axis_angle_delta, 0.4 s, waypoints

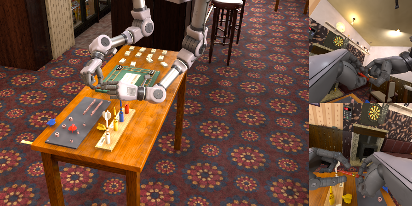R 432 -22 189, 15 46 -87, 98 4 19, 0, tips 15 37 108, 21 54 110, 5 45 62, -12 43 56, -28 40 51. L 413 21 209, 37 -89 -24, -77 -15 -62, 17, tips 15 -31 124, 22 -63 125, 5 -63 125, -11 -40 66, -27 -38 59. Base. Camera 1235 1061 940, -63 -58 -52, -69 73 2

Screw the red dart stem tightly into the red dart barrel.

right position: -0.1 -0.1 0.0; thumb: 0.3 1.4 -0.7; index: -0.1 -1.4 -0.9; middle: 0.0 0.0 0.0; ring: 0.0 0.0 0.0; little: 0.0 0.0 0.0
left position: -0.4 -0.2 -0.1; rotation: -0.09 -0.34 0.94 3.2; gripper: 0.3; thumb: 0.0 -0.7 0.0; index: 0.0 0.8 0.0; middle: 0.0 0.9 0.0; ring: 0.0 0.0 0.0; little: 0.0 0.0 0.0
base: 0.0 0.0 0.0
